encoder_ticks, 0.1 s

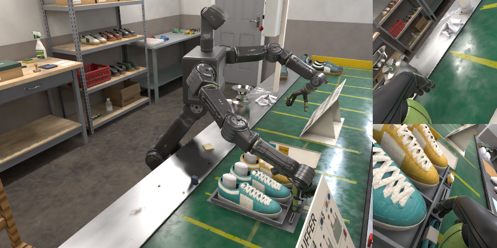R joints 58 49 -69 34 120 -76 -104, 505 -441 27, 0 1 -100, 26 97 1, 82, tips 15 -2 124, 24 96 125, 6 96 125, -10 40 66, -21 39 60. L joints 95 24 -126 56 107 -102 165, 517 305 143, -3 -2 -100, 76 -65 -1, 94, tips 15 7 124, 21 -101 126, 4 -101 125, -13 -102 121, -28 -99 105. Torso joints 428. Base. Camera 356 -1493 837, -26 87 -43, 96 28 -1
2705,2601,1266,2431,3416,1181,863,82,15,-2,124,24,96,125,6,96,125,-10,40,66,-21,39,60,3134,2316,612,2685,3268,887,3930,94,15,7,124,21,-101,126,4,-101,125,-13,-102,121,-28,-99,105,428,0,0,2048

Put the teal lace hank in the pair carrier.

2705,2604,1266,2440,3415,1183,869,83,15,-2,124,24,96,125,6,96,125,-10,40,66,-22,39,59,3134,2316,612,2685,3268,887,3930,94,15,7,124,20,-101,125,4,-102,125,-13,-101,122,-28,-99,105,428,0,0,2048
